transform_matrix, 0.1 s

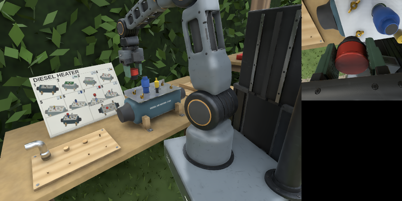R 236 -352 247, 0 1 -100, -93 -38 0, 45. Base. Camera 308 394 429, -17 -90 -40, -97 22 -8
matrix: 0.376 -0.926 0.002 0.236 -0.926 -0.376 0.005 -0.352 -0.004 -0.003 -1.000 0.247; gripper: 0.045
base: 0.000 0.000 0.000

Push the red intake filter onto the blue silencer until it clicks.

matrix: 0.315 -0.949 -0.001 0.198 -0.949 -0.315 0.007 -0.378 -0.007 -0.002 -1.000 0.263; gripper: 0.035
